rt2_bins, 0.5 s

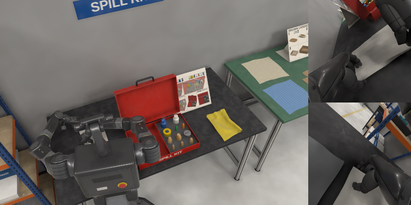R 383 187 22, 1 -7 -100, -21 97 -7, 48, tips 15 15 124, 23 78 125, 7 79 126, -10 40 66, -22 39 60. L 562 240 22, 1 -7 -100, -27 96 -7, 48, tips 15 -16 124, 23 -78 125, 7 -78 125, -10 -41 66, -21 -39 60. Base. Camera -711 -173 1484, 70 -8 -71, -17 -98 -5

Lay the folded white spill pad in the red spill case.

0 128 128 123 128 128 128 127 128 128 128 128 128 128 128 128 128 128 128 128 128 128 128 128 128 124 128 128 128 128 128 128 128 128 128 128 128 128 128 128 128 128 128 128 128 128 128 128
